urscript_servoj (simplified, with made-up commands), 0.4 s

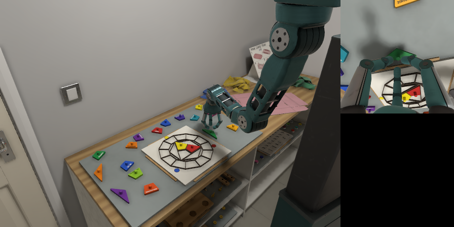R joints 5 13 85 -18 -61 -152, 514 -65 69, 0 0 -100, -87 49 0, 22, tips 0 -20 152, 17 10 152, -17 10 152. Torso joints 811. Base. Camera -357 595 785, 78 -37 -51, -45 -89 -4
servoj([0.0829, 0.2233, 1.4767, -0.3073, -1.0686, -2.6530])
rq_move(216)
set_thumb([0.000, -0.020, 0.152])
set_index([0.017, 0.010, 0.152])
set_middle([-0.017, 0.010, 0.152])
set_torso([0.811])
set_base([0.000, 0.000, 0.0000])

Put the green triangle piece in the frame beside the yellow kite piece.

servoj([0.0807, 0.2163, 1.3997, -0.3226, -0.9884, -2.6235])
rq_move(234)
set_thumb([0.000, -0.014, 0.152])
set_index([0.011, 0.007, 0.152])
set_middle([-0.012, 0.007, 0.152])
set_base([0.000, 0.000, 0.0001])
